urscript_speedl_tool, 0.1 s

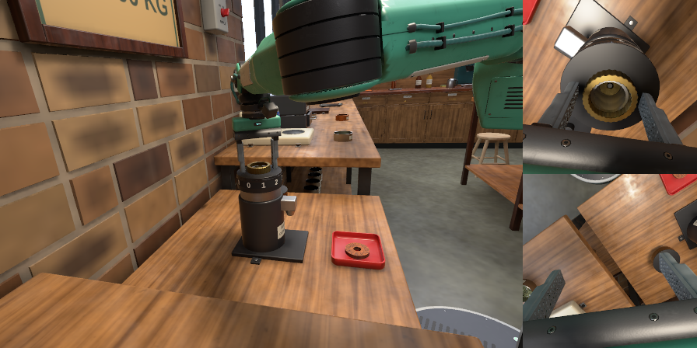R 295 -38 885, 0 100 0, -61 0 -79, 110. L -20 202 679, 0 100 0, -98 0 -20, 70. Camera 429, -2 32 95, 100 6 0

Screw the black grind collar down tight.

speedl(in_tool([0.000, 0.000, 0.000, 0.00, 0.00, 0.00]), a=5) # right
rq_move(0) # right
speedl(in_tool([-0.001, 0.001, -0.003, 0.00, 0.01, -2.11]), a=5) # left
rq_move(93) # left
